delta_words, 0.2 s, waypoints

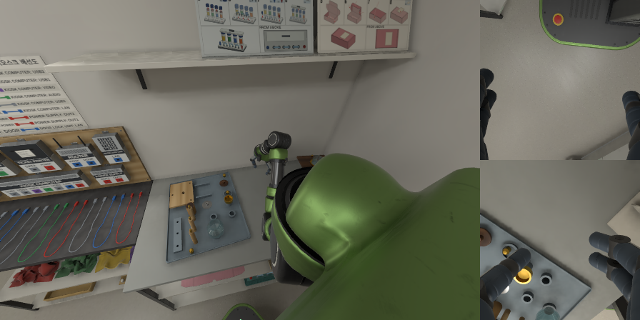R 116 597 622, 5 99 11, 85 1 -53, 60, tips 0 -39 146, 12 38 147, -12 37 146. L -183 874 -217, -9 99 8, 72 13 -68, 126, tips 0 75 145, 12 -74 147, -12 -74 147. Base. Head -47 41. Camera 1616, 0 65 76, 100 0 0

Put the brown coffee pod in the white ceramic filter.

R left 105 down 24 near 29 tipnear 5 ccw 7 tipleft 1 open 1t500500500i500500500m500500500 L right 0 tipaway 0 B500501501 E503500
